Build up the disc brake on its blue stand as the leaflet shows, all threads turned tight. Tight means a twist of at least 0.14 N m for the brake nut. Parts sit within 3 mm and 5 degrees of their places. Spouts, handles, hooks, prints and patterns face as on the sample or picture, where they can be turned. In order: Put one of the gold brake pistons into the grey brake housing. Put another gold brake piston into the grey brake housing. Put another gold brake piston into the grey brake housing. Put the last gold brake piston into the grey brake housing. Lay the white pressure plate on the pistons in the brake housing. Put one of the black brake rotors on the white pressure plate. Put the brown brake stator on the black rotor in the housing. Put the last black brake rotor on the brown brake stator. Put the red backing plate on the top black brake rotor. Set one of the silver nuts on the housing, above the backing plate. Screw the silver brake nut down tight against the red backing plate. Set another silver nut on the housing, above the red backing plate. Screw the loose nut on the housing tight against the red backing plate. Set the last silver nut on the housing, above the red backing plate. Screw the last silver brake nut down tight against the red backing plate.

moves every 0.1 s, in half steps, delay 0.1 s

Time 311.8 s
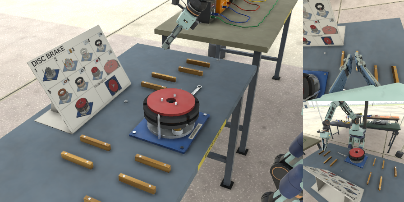C532 R514639593444582513523500597012e619532552

R491498397499484498500
R492498399498484501500
R491500397498484501500
R490500400499486498500
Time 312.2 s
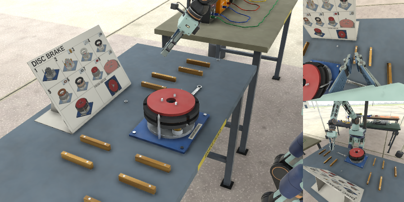C532 R512638568442582506510500600012e619526543

R490500398499484498500
R491500395500484500500
R491500397500484500500
R492500399500484500500
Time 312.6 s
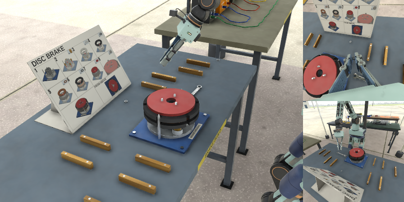C532 R511638548443582500500500600012e617523537

R490500400498484501500
R492500399497486499500
R491500397499486498500
R490504400500486500500
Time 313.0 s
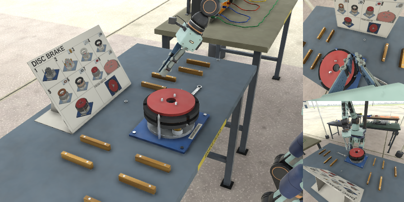C532 R509638523443582492487500599012e613521527

R492514414500486500500
R495524432500488500500
R497530458
R499528481
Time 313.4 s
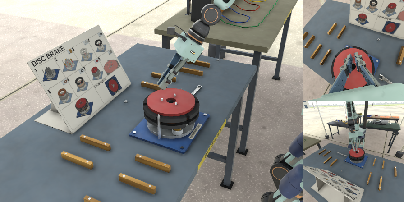C532 R508641507444582488479500598012e609522522

R500518494
hold
hold
hold
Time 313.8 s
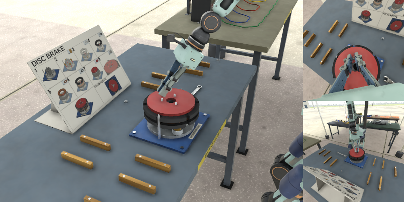C532 R508645504444582487478500598012e606523522

R500502500
R501506497501498502500
R501510497
R500510500
R500510500
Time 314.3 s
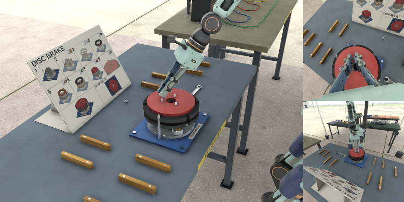C532 R508646504444582487477500597012e606524522

R497508499
R496506500
hold
R500504500
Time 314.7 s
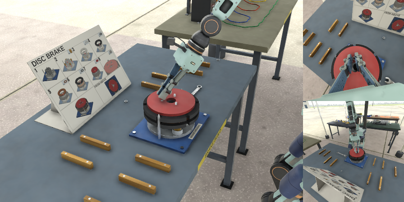C532 R507648504444582487477500597012e604525522

hold
R500504500
hold
hold
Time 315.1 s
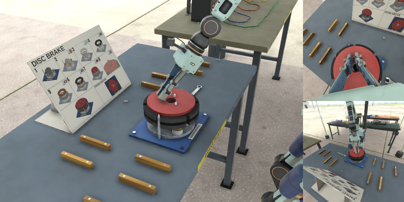C532 R507648504444582487477500597012e604525522

hold
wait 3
R498500501500500500511
hold
hold
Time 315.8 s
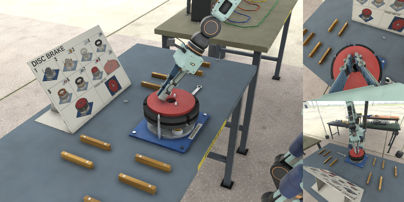C532 R507648504444582487477500597013e604525523

hold
R500502500500500496500
R500502500503500486500
R499504498505500476500
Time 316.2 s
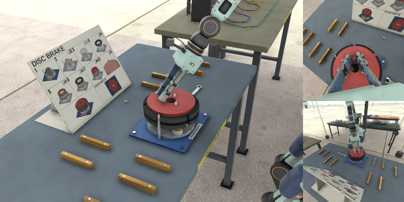C532 R507649504446583487477500597023e603525521

R497502497506500469500
R497502499508500466500
R497502499509500464500
R497504499509500464500
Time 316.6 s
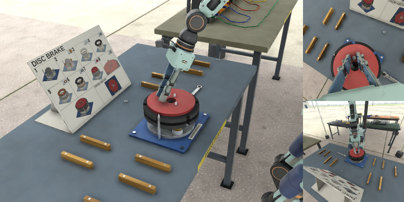C532 R507649504463593491477501597023e599527513

R498504501509500464500
R500504500509500466500
R500502500507500471500
R501502497506486478497
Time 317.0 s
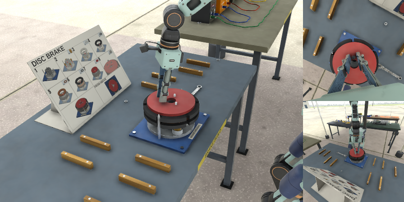C532 R506650504489599497477500597023e589535508

R500502500505444487500
R500502500502406495500
R501500502500392500500
R500498500498390501500
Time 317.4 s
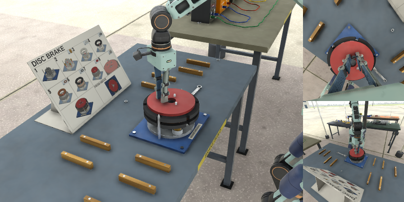C532 R506650504501600500442500582020e584540509

R499500498498390501500
R500502500500388500500
R500500500500390500500e500504522
R499500498500390500500
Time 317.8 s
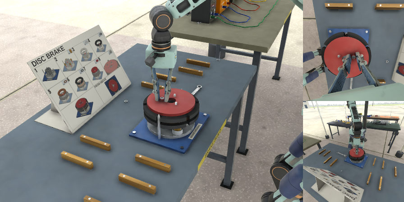C532 R506650504500600500400500502020e584542517

R499500498500388500500
R501500502500402500500
R502500499498444501500
R501500497498482501500
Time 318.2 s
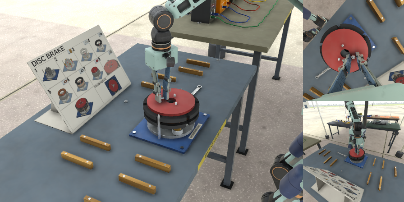C532 R506650504500600501422501438020e584543521

R500500500500498500500
hold
R500502500500502500497
R499504503500506500500
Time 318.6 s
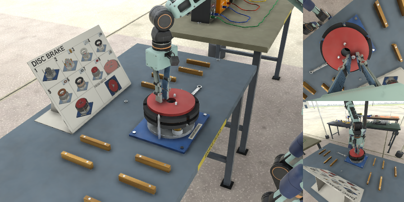C532 R506650504500600500427500432020e584543522

R497504503500510500500
hold
hold
R501500502500500500492
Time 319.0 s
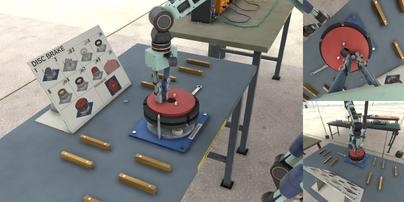C532 R506650504500600500424500435017e584543522

hold
R500500500500502500500
R500500500500534500500
R500500500500578500500
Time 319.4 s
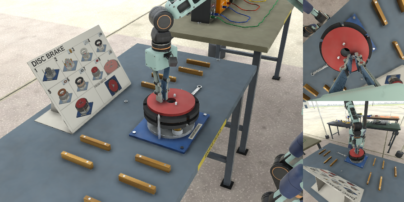C532 R506650504500600500422500438012e584543522

R500500500500604500500
R500500500500610500500
R498500501500612500500
R498500501502610499500
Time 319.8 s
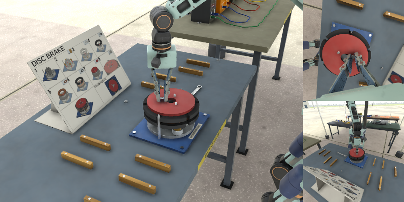C532 R506651504500600500402500520012e584541515

R498500501502610499500
R498498501500610500500
R498498501500612500500
R496498502500612500500
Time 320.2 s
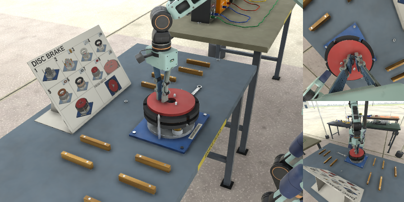C532 R506651504501600499440501580012e584540510

R496498502501610502500
R497498503501612502500
R497498503501612502500
R497498503502610499500
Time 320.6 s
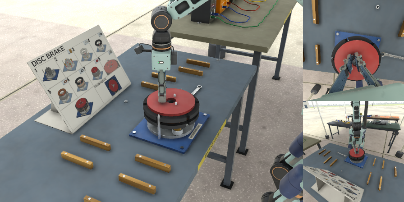C532 R507651504500600499520501598012e584540504

R495498504502612499500
R495498504501612502500
R498498505503610501500
R498498505503610501500
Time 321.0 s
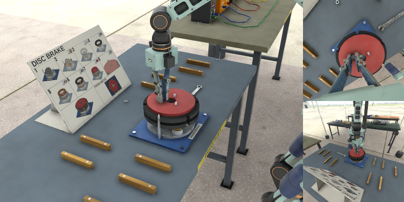C532 R506651504500600499586500551012e583540497

R498498505503612501500
R498498505503612501500
R498498505503610501500
R499498507503610501500
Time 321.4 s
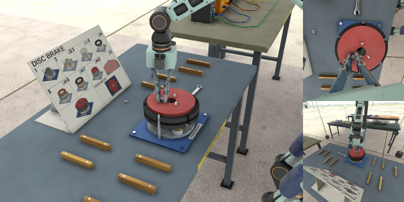C532 R506651504500600499596500471012e583541490

R499498507503578501500
R499498507503534501510
R499498507500474500509
R500498504500422500500
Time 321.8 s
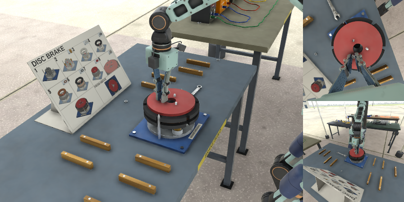C532 R506651504500600500579500438021e583542487

R503498501502394499500
R502500499502388499500
R500502500500388500500
R500502500500388500500
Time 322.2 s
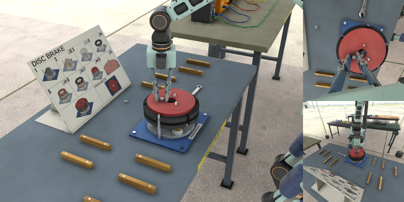C532 R506651504500600500600500504022e583541491

R500500500500388500500
R499498498500390500500
R500500500500390500500
R502500499500388500500
